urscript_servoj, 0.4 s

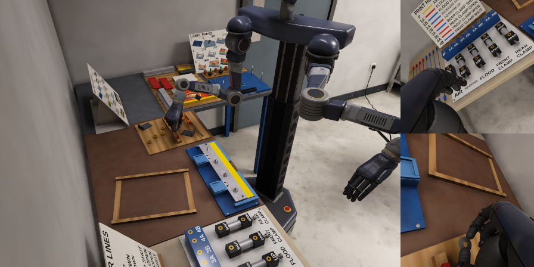R joints 19 6 14 101 28 -84 -52, 431 -313 102, 0 -1 -100, 93 36 0, 7, tips 18 31 107, 18 62 109, 7 45 63, -10 42 56, -22 42 51. L joints 26 87 90 72 -54 -107 -115, 401 560 274, 0 0 -100, -92 38 0, 96, tips 15 12 123, 21 -106 124, 4 -106 125, -13 -107 122, -28 -104 102. Torso joints 734. Base. Camera 1257 632 1014, -58 -55 -60, -68 73 -1
servoj([0.3355, 0.1067, 0.2472, 1.7617, 0.4860, -1.4620, -0.9063]) # right
rq_move(236) # right
set_thumb([0.018, 0.031, 0.107]) # right
set_index([0.018, 0.062, 0.109]) # right
set_middle([0.007, 0.045, 0.063]) # right
set_ring([-0.010, 0.042, 0.056]) # right
set_little([-0.022, 0.042, 0.051]) # right
servoj([0.4489, 1.5135, 1.5723, 1.2518, -0.9438, -1.8620, -2.0143]) # left
rq_move(0) # left
set_thumb([0.015, 0.012, 0.123]) # left
set_index([0.021, -0.106, 0.124]) # left
set_middle([0.004, -0.106, 0.125]) # left
set_ring([-0.013, -0.107, 0.122]) # left
set_little([-0.028, -0.104, 0.102]) # left
set_torso([0.734])
set_base([0.000, 0.000, 0.0000])

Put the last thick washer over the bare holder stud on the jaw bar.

servoj([0.1471, -0.0973, 0.0751, 1.9702, 0.3562, -1.3243, -0.5752]) # right
rq_move(255) # right
set_thumb([0.018, 0.037, 0.103]) # right
set_index([0.019, 0.054, 0.105]) # right
set_ring([-0.010, 0.043, 0.056]) # right
set_little([-0.021, 0.042, 0.051]) # right
servoj([0.4487, 1.5133, 1.5726, 1.2509, -0.9436, -1.8614, -2.0135]) # left
set_base([0.000, 0.000, 0.0001])
